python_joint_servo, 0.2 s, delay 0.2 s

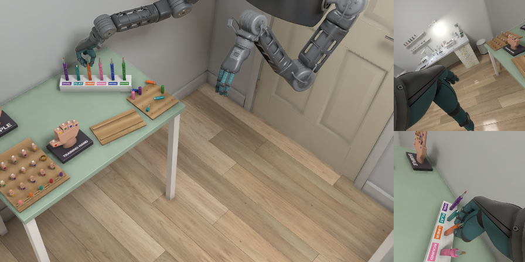R joints 7 33 18 79 5 -76 52, 470 -647 889, -2 10 -99, 32 -94 -10, 6, tips 15 36 123, 23 58 125, 6 57 124, -10 41 58. L joints 25 -9 -37 120 -16 -115 29, 459 -3 1138, 0 0 -100, -100 0 0, 96, tips 15 12 123, 21 -106 124, 4 -106 125, -13 -107 122. Torso joints 468. Base. Camera 1612 474 2301, -58 -29 -76, -52 85 7
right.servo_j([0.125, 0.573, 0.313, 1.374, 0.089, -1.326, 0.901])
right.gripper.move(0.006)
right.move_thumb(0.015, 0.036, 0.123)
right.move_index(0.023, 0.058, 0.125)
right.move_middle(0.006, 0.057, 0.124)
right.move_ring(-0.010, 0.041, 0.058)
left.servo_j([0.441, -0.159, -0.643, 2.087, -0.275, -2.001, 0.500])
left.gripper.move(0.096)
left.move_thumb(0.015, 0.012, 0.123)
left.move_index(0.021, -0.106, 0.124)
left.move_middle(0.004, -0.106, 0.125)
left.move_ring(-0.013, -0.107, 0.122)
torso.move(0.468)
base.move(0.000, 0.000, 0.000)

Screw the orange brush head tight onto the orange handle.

right.servo_j([0.424, 0.456, 0.318, 1.103, -0.283, -1.655, 1.542])
right.gripper.move(0.000)
right.move_thumb(0.017, 0.044, 0.121)
right.move_index(0.022, 0.052, 0.123)
right.move_middle(0.006, 0.053, 0.123)
right.move_ring(-0.010, 0.043, 0.056)
